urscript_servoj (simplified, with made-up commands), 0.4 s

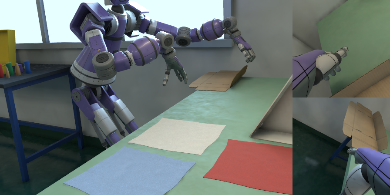R joints 74 40 -48 110 72 -88 -24, 444 -112 877, -6 -23 -97, 18 95 -24, 96, tips 15 -6 124, 25 140 101, 4 151 104, -12 129 110. L joints 86 34 -29 60 42 -83 7, 654 342 906, -21 -1 -98, -98 -5 21, 0, tips 65 -95 80, 23 -81 105, 5 -84 111, -13 -78 106. Torso joints 409. Base. Camera 1123 -1445 1228, -51 82 -27, 86 51 -8
right: servoj([1.2952, 0.6965, -0.8430, 1.9264, 1.2631, -1.5404, -0.4201])
right: rq_move(0)
right: set_thumb([0.015, -0.006, 0.124])
right: set_index([0.025, 0.140, 0.101])
right: set_middle([0.004, 0.151, 0.104])
right: set_ring([-0.012, 0.129, 0.110])
left: servoj([1.5030, 0.5926, -0.5129, 1.0502, 0.7258, -1.4415, 0.1298])
left: rq_move(255)
left: set_thumb([0.065, -0.095, 0.080])
left: set_index([0.023, -0.081, 0.105])
left: set_middle([0.005, -0.084, 0.111])
left: set_ring([-0.013, -0.078, 0.106])
set_torso([0.409])
set_base([0.000, 0.000, 0.0000])

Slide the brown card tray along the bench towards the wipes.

right: set_thumb([0.015, -0.007, 0.124])
right: set_index([0.025, 0.140, 0.102])
left: rq_move(12)
left: set_thumb([0.018, 0.010, 0.124])
left: set_index([0.021, -0.106, 0.124])
left: set_middle([0.004, -0.102, 0.124])
left: set_ring([-0.012, -0.101, 0.121])
set_base([0.000, 0.000, 0.0002])
